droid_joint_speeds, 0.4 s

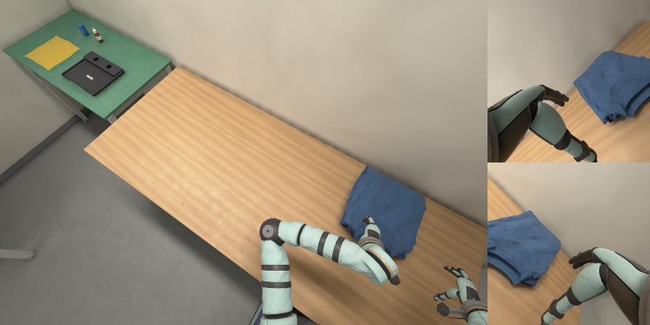R joints 92 52 -44 119 114 -140 131, 502 -106 287, 10 -1 -99, 99 -6 11, 81, tips 13 -10 103, 18 89 104, 4 90 105. L joints 84 57 -34 122 113 -140 123, 503 154 287, 10 0 -99, -99 -4 -10, 81, tips 13 11 103, 18 -89 104, 4 -90 105. Torso joints 189. Base. Camera 203 443 1048, 36 23 -90, 55 -84 1

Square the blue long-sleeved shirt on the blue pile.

done
